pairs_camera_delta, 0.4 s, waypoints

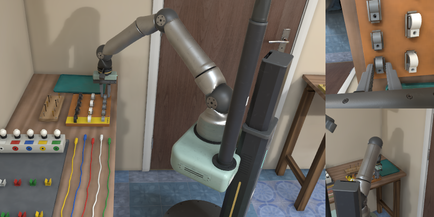R -288 -70 1629, -8 84 53, -99 -1 -12, 23. Base. Camera 866, 8 -84 -53

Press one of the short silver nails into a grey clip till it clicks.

position x=-4 y=-14 z=-14 rotation rx=+0.0 ry=+1.8 rz=+1.3 grip=-2 | base forward=+0 left=+0 turn_left=+0.0
